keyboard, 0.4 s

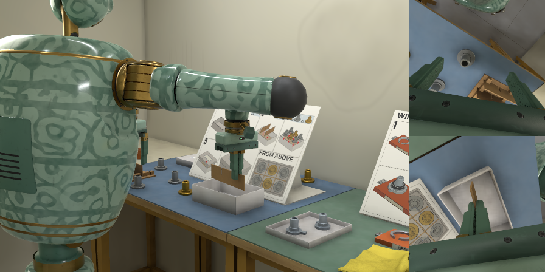R 87 377 1381, 1 100 0, -85 0 -53, 2. L -237 374 1576, -1 100 0, -86 -1 50, 110. Base. Camera 471, 0 19 98, 100 0 0

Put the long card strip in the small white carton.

R> d1 f3 w2 x2
